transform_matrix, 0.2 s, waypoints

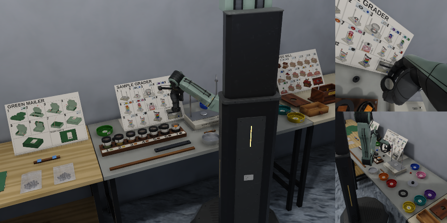R 346 309 148, 1 0 -100, 100 -10 1, 47, tips 20 22 148, 31 88 150, 8 87 150, -14 51 68. Base. Camera -1434 398 957, 91 -2 -42, -5 -100 -6
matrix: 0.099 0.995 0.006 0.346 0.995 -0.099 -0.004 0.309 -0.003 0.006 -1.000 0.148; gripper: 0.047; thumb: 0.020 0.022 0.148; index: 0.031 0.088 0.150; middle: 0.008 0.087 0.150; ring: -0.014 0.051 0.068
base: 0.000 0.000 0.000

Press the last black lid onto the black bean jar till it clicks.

matrix: 0.160 0.986 -0.047 0.304 0.987 -0.160 0.009 0.316 0.001 -0.048 -0.999 0.125; gripper: 0.033; thumb: 0.021 0.037 0.146; index: 0.030 0.081 0.149; middle: 0.008 0.081 0.148; ring: -0.013 0.050 0.068
